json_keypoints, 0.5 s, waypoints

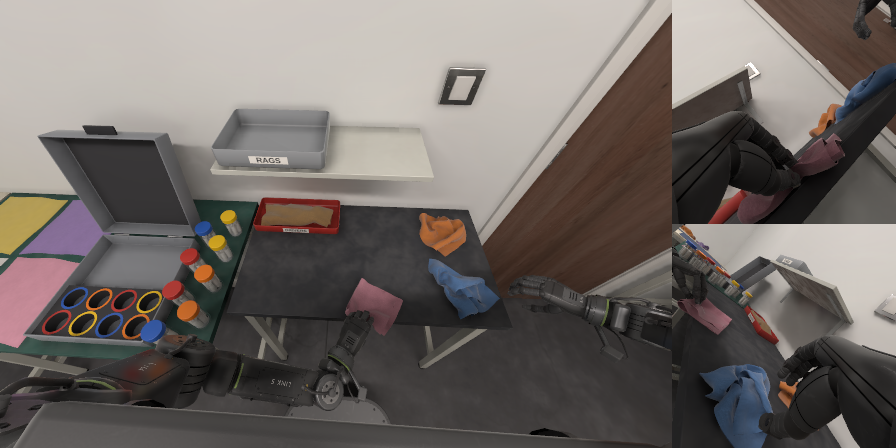R 398 -443 106, 28 41 -87, 48 72 50, 40, tips 13 13 105, 17 66 105, 3 66 105, -11 66 102, -23 68 92. L 353 -73 21, 67 -37 -65, -56 32 -76, 0, tips 12 -31 105, 18 -44 106, 2 -43 106, -11 -38 102, -24 -40 92. Base. Camera 128 2 709, 63 4 -78, 6 -100 0
{"right": {"points": [364.2, -492.8, 210.0, 383.4, -464.8, 91.0, 412.5, -421.4, 121.2], "thumb": [12.6, 12.8, 104.6], "index": [17.4, 65.8, 105.0], "middle": [3.2, 65.6, 105.1], "ring": [-10.7, 66.0, 101.9], "little": [-22.8, 67.8, 92.0]}, "left": {"points": [272.3, -29.2, 98.2, 347.0, -69.9, 13.0, 358.3, -76.2, 28.2], "thumb": [11.9, -31.0, 105.4], "index": [17.9, -44.0, 106.0], "middle": [2.1, -43.2, 106.2], "ring": [-10.9, -37.5, 101.6], "little": [-23.5, -40.0, 92.1]}, "base": [0.0, 0.0, 0.000]}

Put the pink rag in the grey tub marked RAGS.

{"right": {"points": [364.2, -492.8, 210.0, 383.4, -464.8, 91.1, 412.4, -421.5, 121.2], "thumb": [12.7, 12.8, 104.6], "index": [17.2, 66.0, 105.0], "middle": [3.3, 65.2, 105.1], "ring": [-10.7, 66.2, 101.9], "little": [-23.1, 67.4, 92.0]}, "left": {"points": [301.3, -38.3, 181.8, 373.4, -73.3, 91.9, 385.8, -79.3, 106.4], "thumb": [15.0, -57.6, 93.8], "index": [16.2, -28.2, 98.9], "middle": [3.7, -34.7, 101.8], "ring": [-10.2, -35.5, 100.6], "little": [-23.5, -40.8, 92.0]}, "base": [-0.1, 0.0, 0.000]}
